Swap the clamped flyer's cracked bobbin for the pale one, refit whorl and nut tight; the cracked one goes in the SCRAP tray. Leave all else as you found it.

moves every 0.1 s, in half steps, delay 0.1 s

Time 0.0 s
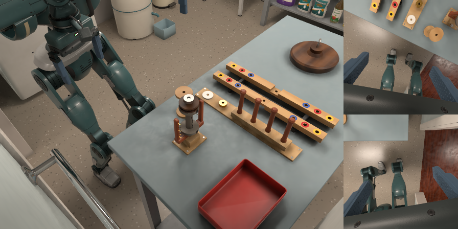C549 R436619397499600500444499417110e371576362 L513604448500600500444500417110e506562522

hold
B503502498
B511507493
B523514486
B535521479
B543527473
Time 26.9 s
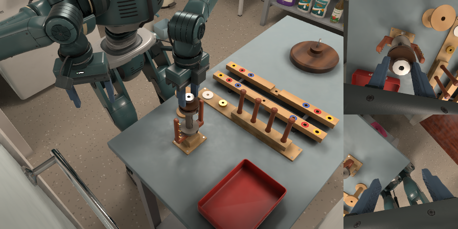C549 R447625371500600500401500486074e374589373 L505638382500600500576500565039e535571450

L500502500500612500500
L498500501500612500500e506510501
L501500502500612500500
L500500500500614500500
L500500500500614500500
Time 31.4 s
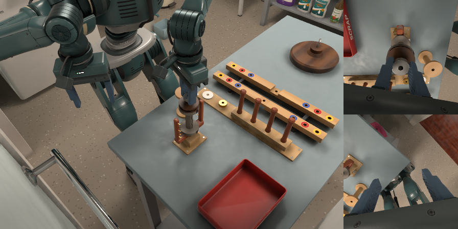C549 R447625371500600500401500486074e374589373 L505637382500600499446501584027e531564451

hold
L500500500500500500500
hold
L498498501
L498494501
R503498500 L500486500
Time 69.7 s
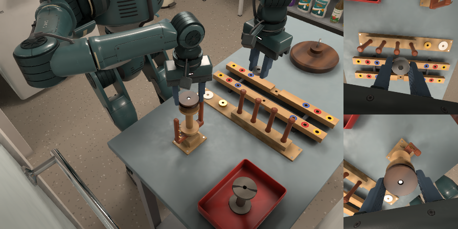C549 R505640383499600500401499485055e433584361 L552626393500600500443500582028e552561468

R500510500
R500510500e497500500
R500512500e500500500
R500508500500500500513e497498500
R500504500
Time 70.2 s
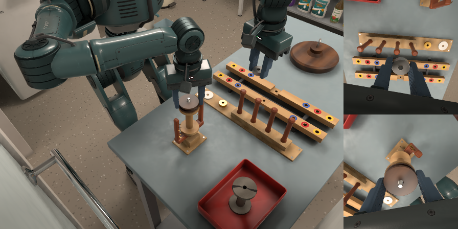C549 R505643383499600500401499485055e433585361 L552626393500600500443500582028e552562468

hold
hold
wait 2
R500478500
R499454498 L497500500
R488430497 L482500496
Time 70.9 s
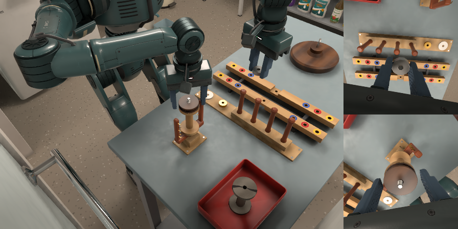C549 R505641383500600500401500485068e433584361 L552626393500600500443500582028e552562468

R469422495 L463500492500498500500
R439440490 L438498486500496500500
R413466482 L420498481500494500500
R398482478500500500500 L408500478500494500500
R396488479 L405500477500494500500
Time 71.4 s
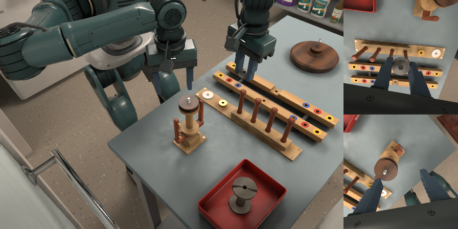C549 R494626381500600500401500485068e421579360 L540626390500600500441500580028e548560464

R397490480e395510512 L405500477
R399492479e395512519 L405500477498494501500e448492469
R396492479 L409502479498494501500
R399490479 L420504481500494500500
R410490481 L446510487
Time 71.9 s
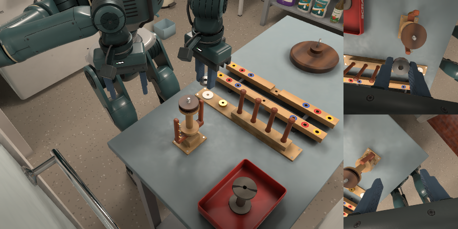C549 R463623374500600500401500485068e387585366 L512626384500600500436500577028e532559454

R424492483 L470514492
R446496490 L488512497
R468498493 L494508499
R486498498
hold
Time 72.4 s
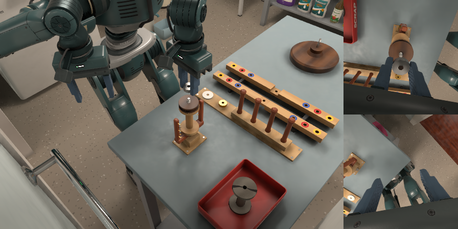C549 R448621372500600500401500485068e376589372 L506629382500600500435500576028e530560453

R500500500
hold
hold
L500512500
L500524500
L499526498
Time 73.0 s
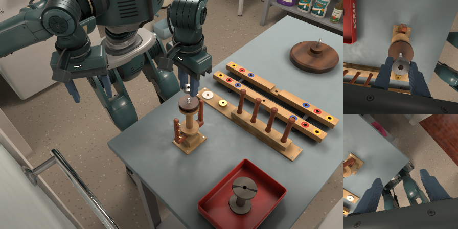C549 R447621371500600500401500485068e375589372 L506632382500600500435500576028e530561452

L499522498
L500520500
L500518500
L500514500
L500512500
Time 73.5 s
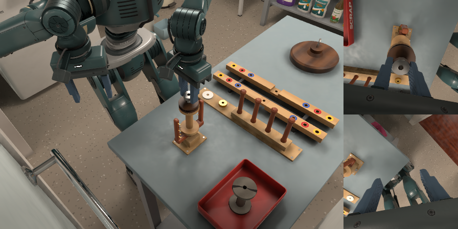C549 R447621371500600500401500485068e375589372 L506637382500600500435500576028e530563451

L500508500
L500506500500506500500
L500502500500546500500
L500502500500588500500
L500502500500608500500
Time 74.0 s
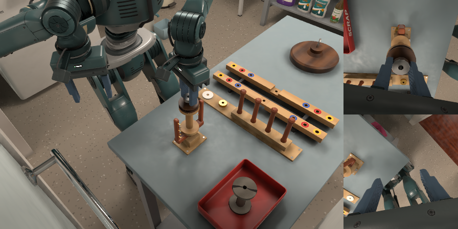C549 R447621371500600500401500485068e375589372 L506638382500600500455500589028e531564451

L500502500500612500500
L500502500500612500500
L500502500500612500500
L501502502500612500500
L501502502500614500500
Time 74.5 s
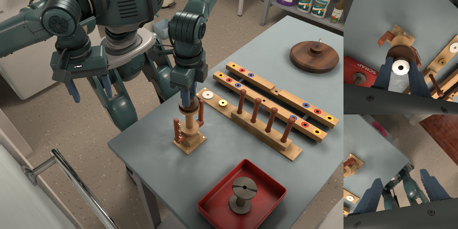C549 R447621371500600500401500485068e375589372 L506638382500600500562500579028e536571450

L501502502500614500500
L501502502500612500500
L501502502500612500500
L501502502501612502500
L503502500500614500500e506510501
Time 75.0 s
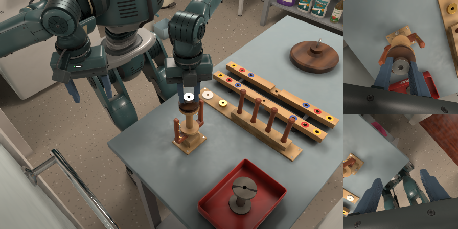C549 R447621371500600500401500485068e375589372 L505638382500600500600500497028e538574450

L503502500500612500500
L503502500500612500500
L504502502500612500500
L504502502500612500500
L504500502500612500500
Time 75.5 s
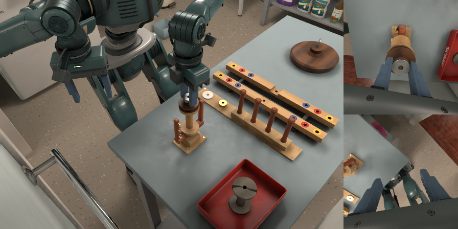C549 R447621371500600500401500485068e375589372 L505638382500600500548500412028e539578450

L503500500500612500500
L504500499500612500500
L504500499500614500500
L504500499500614500500
L504498499500612500500
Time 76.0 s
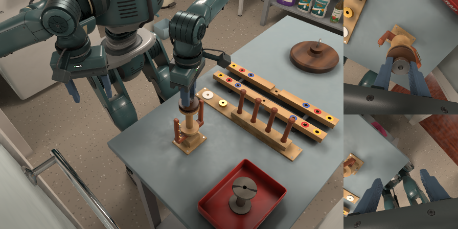C549 R447621371500600500401500485068e375589372 L505638382500600500448500415028e540581449

L504496499500612500500
L504494499500612500500
L504494499498604501500
L504494499498566501500
hold
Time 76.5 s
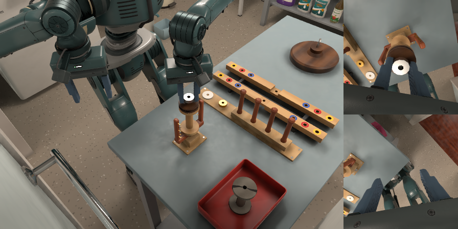C549 R447621371500600500401500485068e375589372 L505638382499600500400499496028e540584449

L504494499499504498500
hold
hold
L500500500500500500500
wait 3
L503496500499450498510
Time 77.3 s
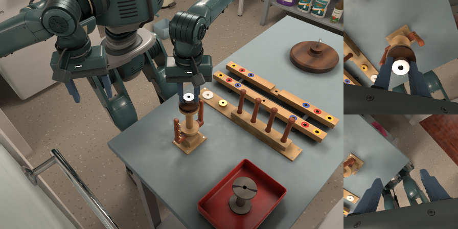C549 R447621371500600500401500485068e375589372 L505638382500600500400500501028e540584449

L503494500500404500500
L503494500500386500500
L502500499500388500500
L499500498500388500500
L499500498500386500500
